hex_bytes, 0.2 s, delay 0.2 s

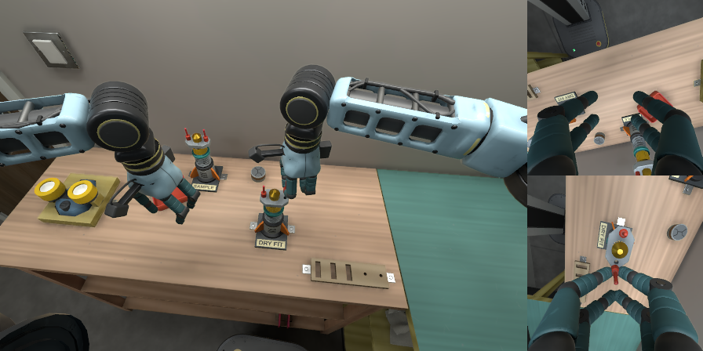R 68 428 299, 2 100 0, -12 0 99, 4, tips 19 -10 130, 19 11 131, -19 5 130, -19 -5 130. L -182 423 249, 0 100 0, -93 0 38, 46, tips 19 31 131, 19 -31 131, -19 -31 131, -19 31 131. Base. Camera 1479, 0 79 61, 100 0 0

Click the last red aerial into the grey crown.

7FA80580C800800800FFF800800800800800800800800800800800800800800800800800800979800800800800800800800800800800800800800800800
